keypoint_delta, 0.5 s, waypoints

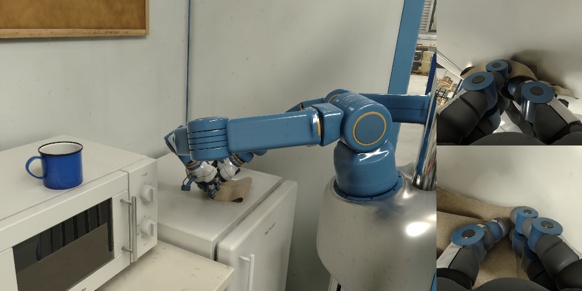R -1 550 1297, -67 72 18, -15 -37 92, 0, tips 0 -12 116, 16 10 120, -14 11 121. L 3 535 1189, 47 83 29, -78 23 58, 0, tips 0 5 117, 18 -6 119, -17 -8 119. Camera 1426, 1 31 95, 100 -5 0

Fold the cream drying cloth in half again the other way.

R500501498500498504499500495t500508501i500495499m499495497 L500500500t500485489i497510494m502511494
